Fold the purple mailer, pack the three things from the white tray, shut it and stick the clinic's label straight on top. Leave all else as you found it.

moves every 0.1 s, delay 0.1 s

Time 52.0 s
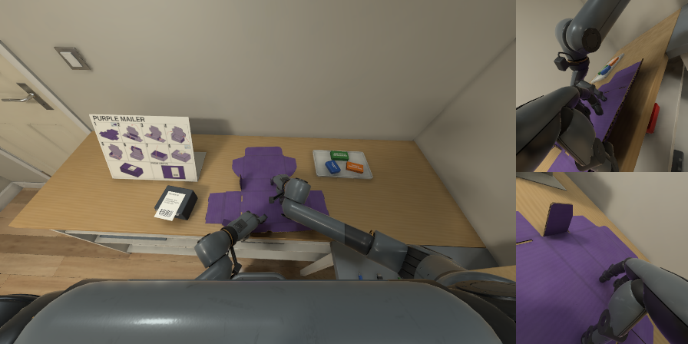C555 R522673345500600500477500597058t517496623i528597625m506543575r487540567e592607260 L497665304523594524435533432030t519486608i527423609m506456575r487459567e411610214 E500555

L500499528491500509500t497498499
L500503527492500508500
Ri500497501 L499506526493500506500t496498499
Rt507514503 L499509523495500504500
Rt506512502 L499510520
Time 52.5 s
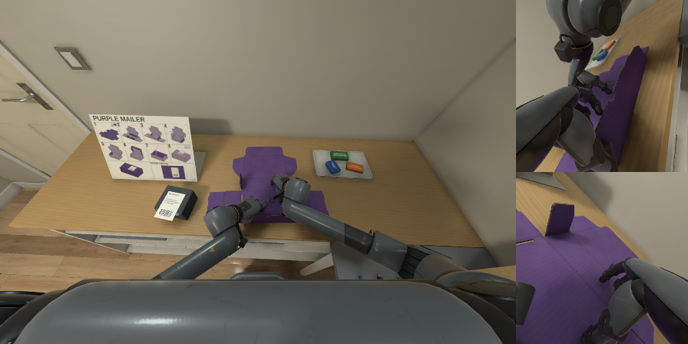C555 R522673345500600500477500597056t517497623i528596625m506543575r487540567e592607260 L497665315510599509432513428028t519485608i527423609m506456575r487459567e410614234 E500555

L500509515t496498499
Rt506507501i500501500 L501506511
Rt505505501
Rt505503501 Lt496497499
Rt505502501 Lt495497499
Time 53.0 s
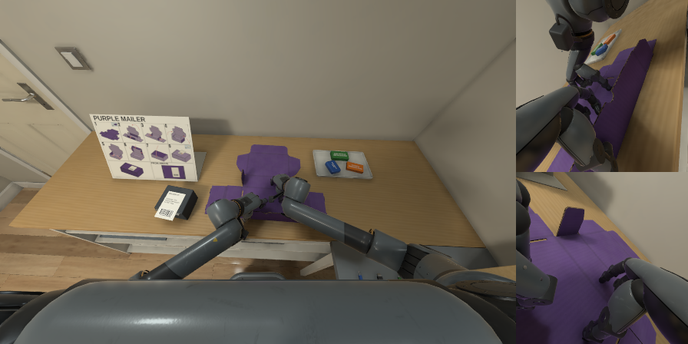C555 R522672345500600500477500597050t517503625i528595625m506543575r487540567e592607261 L497667319508599507432511428029t518485608i527423609m506456575r487459567e411615239 E500555

Rt505501500
Rt505500500
Rt505499500 Lr500501504
Rt505498500 Lr500501505
Rt505497500 Lr500501504
Rt505496499 Lr500502504
Rt505495499 Lr500502503
Lr500502504
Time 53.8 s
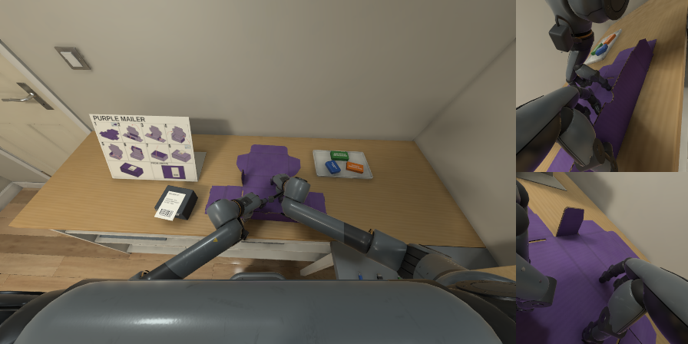C555 R522672345500600500477500597052t517501624i528595625m506543575r487540567e592607261 L497667319508599507432511428029t518485608i527423609m506456575r487461572e411615238 E500555

Rt504494499 Lr500502504
Lr500501504
R503521496 Lr500501504
Lr500501504
Rt505495500i500501499 Lr500501504
Lr500501504
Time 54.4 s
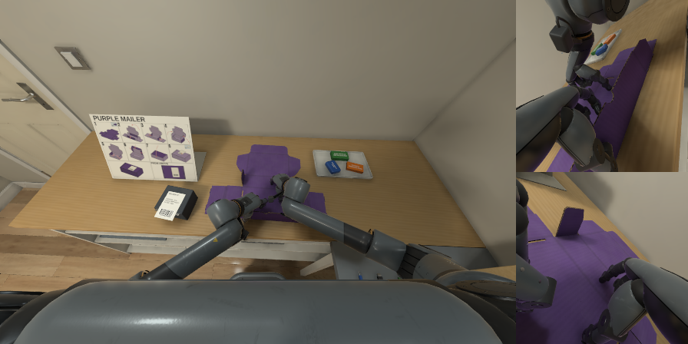C555 R522673345500600500477500597054t517499623i528595625m506543575r487540567e592607261 L497667319508599507432511428029t518486608i527423609m506456575r488465581e411615238 E500555

Rt505496501 Lr500501504
L499503506500502501500r500501504
R504521495 L497501502500504501500r500501504
L494500500500502501500r500501504
Rt504495499 L490499501500496501500r500500504
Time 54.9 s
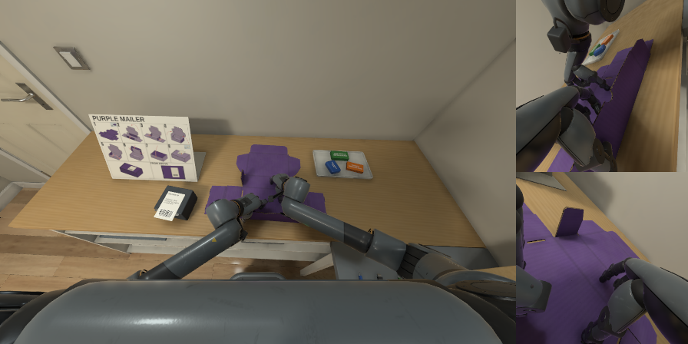C555 R522672345500600500477500597054t518499625i528596624m506543575r487540567e592607260 L496667318507600507430510429028t517484608i527423609m506456575r488466587e410614238 E500555

Rt504495499 L488500503500490501500r500500504
Ri500500501 L488501504500487501500r500500504
Rt504495499 L487502505499486501500r500500504
Rt503494498 L487502506499485501500r500500504
Ri500499500 L488501506499485501500r500500504
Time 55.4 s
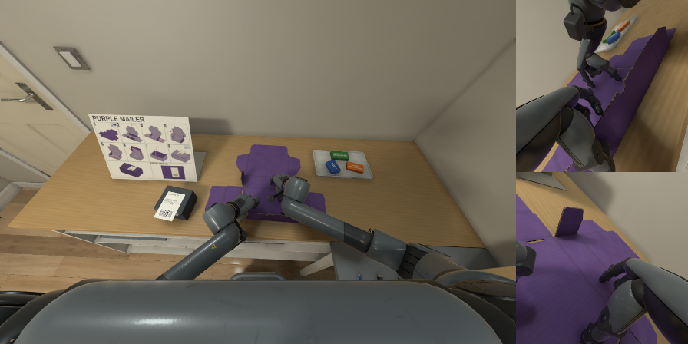C555 R522673345500600500477500597055t518499624i528597625m506543575r487540567e592607261 L490667318505600507446508416027t515483607i527423609m506456575r488466594e413615230 E500555

Rt503493499 L489501505499486501500
L492502505499490501500
L496502504
Rt503493499 L498501503500499501500
hold
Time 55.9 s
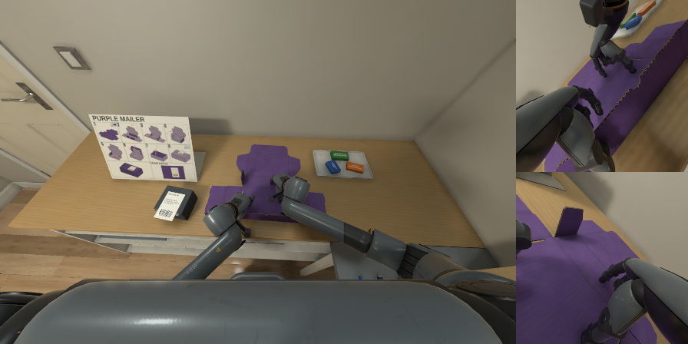C555 R522673345500600500477500597055t518498624i528596625m506543575r487540567e592607260 L486667319503600506461507408027t515483607i527423609m506456575r488466597e420617224 E500555

Rt502492498
R504521493502501500500
R504521494499501499500
R504521494498501499500t502492499
Ri500497500
R503520497498501498500t500498500
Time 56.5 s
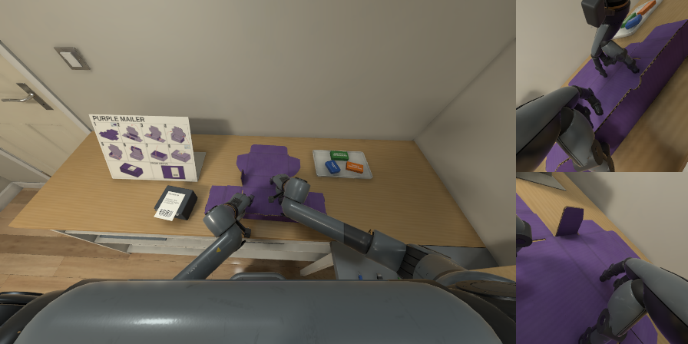C555 R522673345499600500477500597063t519492623i528599624m506543575r487540567e591608261 L486666320502600507461507408027t514483608i527423609m506456575r488466597e419617225 E500555

Rt500499500i500496500
Rt500501500i500496501
R504520495t500503500
Rt499504501i499495502
Rt499505501 L497502505500496500500
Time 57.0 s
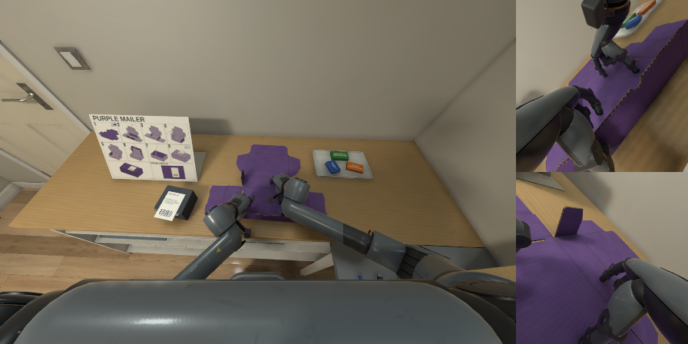C555 R522673345499600501478499598063t518491622i528598624m506543575r487540567e591608260 L486666319502600506461507408027t515483608i527423609m506456575r488466597e420617225 E500555

R504521496t499506501 L492502507500488500500e512502493
Rt499506501i500494501 L489502507500481500500e520503489
Rt498507501 L489502507500479501500
Rt498508502i499493501 L490502506500479501500r500500499
Rt498509502i499492501 L491502505500479500500r500500498e524502492
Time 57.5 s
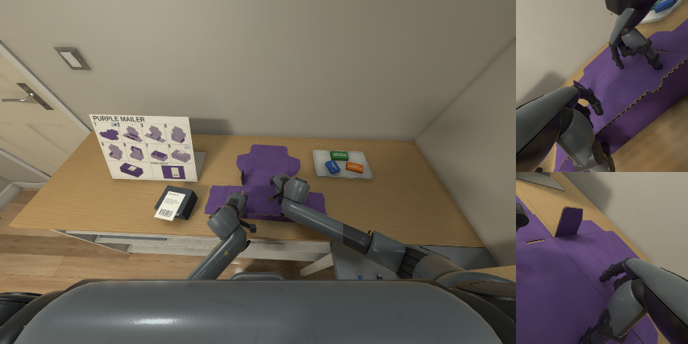C555 R522673345499600501478499598063t518492622i528598625m506543575r487540567e591608260 L482666321501600507488507401028t515484608i527423609m506456575r488466598e427618220 E500555

Rt498510502 L492502504500480500500r500500497e514502499
Rt498511502 L492502504499481501500e506502505
Rt498512502i499491502 L494502505499485501500r500501498e502503509
Rt498513502i499490502 L497502506498492500500r500502499e497502510
L499502508497500500500e493502511
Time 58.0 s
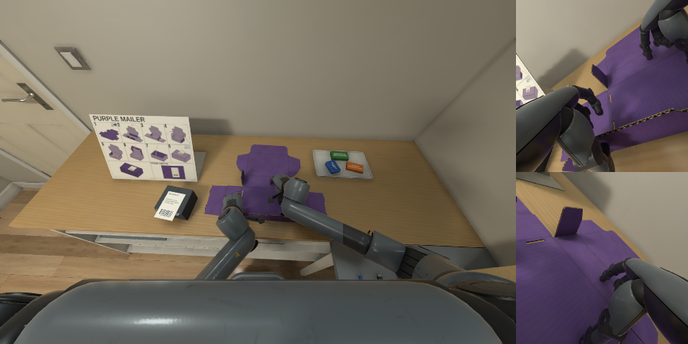C555 R522673345499600500479499598062t517492623i528598624m506543575r487540567e591608260 L479666321499600506520506402028t515484608i527423609m506456575r488465595e434619220 E500555

R504522497t498514502i499489502 L501503510496507500500
L503504513494512499500
Ri499488502 L503505514490515499500
Rt498515502 L503505513491512500500
Ri499487502 L501504509495506500500
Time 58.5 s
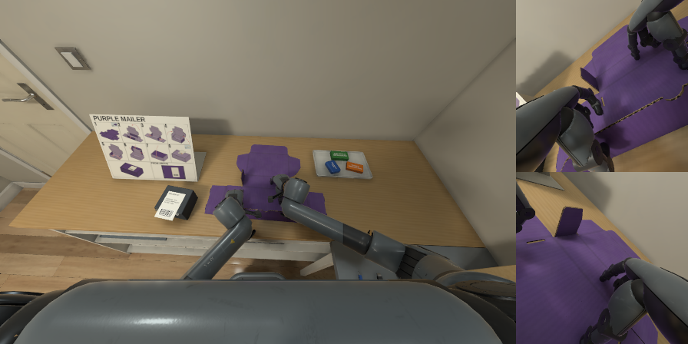C555 R522673345499600500479499598062t517493623i528599625m506543575r487540567e591608261 L481667325500600495503495400028t514484608i527423609m506456575r488466595e430620228 E500555

Rt498516502i499487501
Ri499486501
Rt498517502
Ri499485502
Rt498518502 L501503507497503500500
Ri499484502 L503505510494509500500
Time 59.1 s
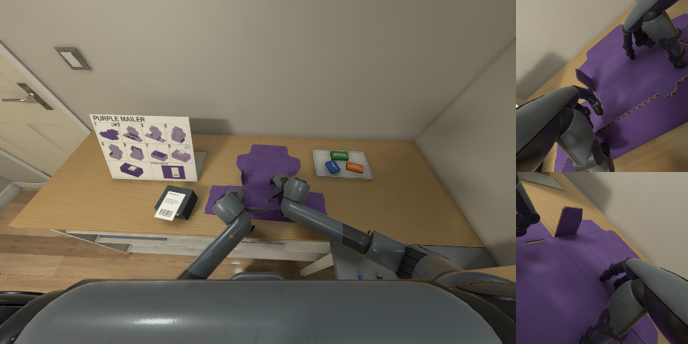C555 R522673345499600500479499598062t517492623i528599624m506543575r487540567e591608260 L481667325500600493500493400028t514484608i527423609m506456575r488466595e430620230 E500555

Ri498483502 L504507512492513501500
Rt497519502i498482502 L504508513491514501500
L504508513492513501500r500499502
Ri498481502 L505507512494513501500r500499503
L504506510496510501500
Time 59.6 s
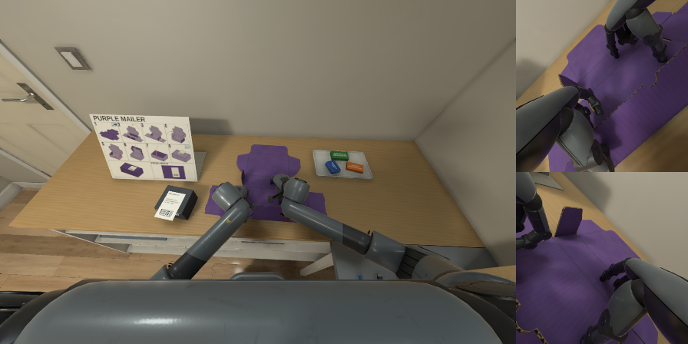C555 R522673345499600500479499598062t516493623i528598624m506543575r487540567e591608260 L483670328496598481479481404029t514485608i527423609m506456575r488466597e428620241 E500555

Rt498520503i498481502 Lr500501500
Ri498480502 Lr500503497
Lr500504495
Rt498520502
Ri498479502
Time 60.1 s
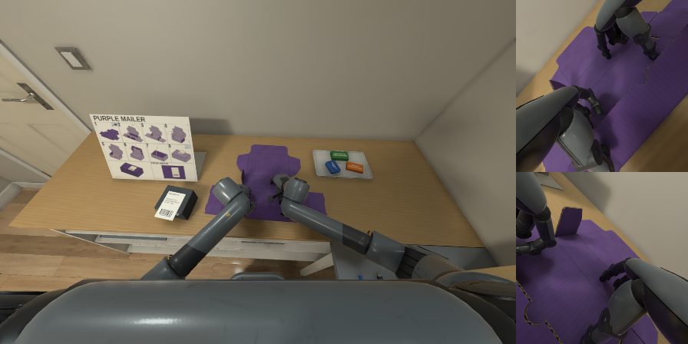C555 R522673345499600500479499598061t516493623i528598625m506543575r487540567e591608261 L483671329493597478471477407029t514485608i527423609m506456575r488466598e427620244 E500555

hold
Rt499521502
Ri498478501 L501500503503501499500t504499500r499494470
L501495498509503497500r498489465
L501491492512506496500t504499499r498489471
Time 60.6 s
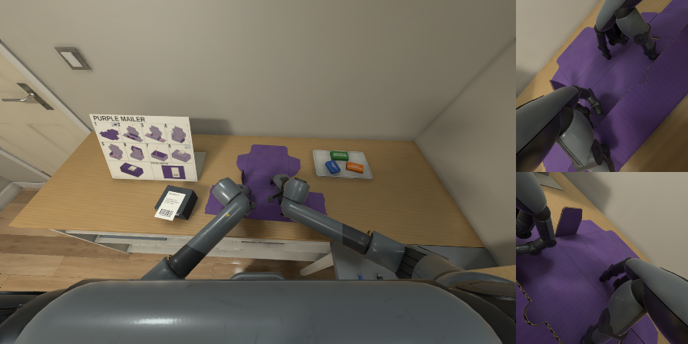C555 R522673345499600501479499598061t516493623i528598625m506543575r487540567e591608260 L483670328493598480471479407029t515485608i527423609m506456575r488467591e427620243 E500555

Ri498478501 L499489487514507495500t503499499r500497495
Rt499522502 L496485483513508495500
L491482480511508496500r500503504
L486479479508507496500t499499499
Rt500523502 L481477479505505497500
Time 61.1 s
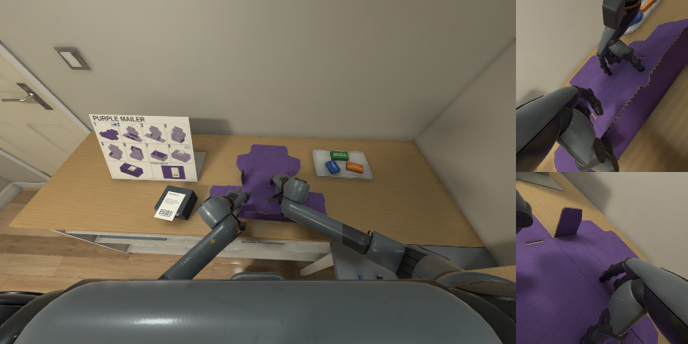C555 R522673345499600501479499598061t516493623i528597625m506543575r487540567e591608260 L482662320501600504459504409028t520484608i527423609m506456575r487459566e416616226 E500555

Ri498478501 L479483482502503499500t498500500e473479477
L478495489
L483502496500500500500
L492504501
hold
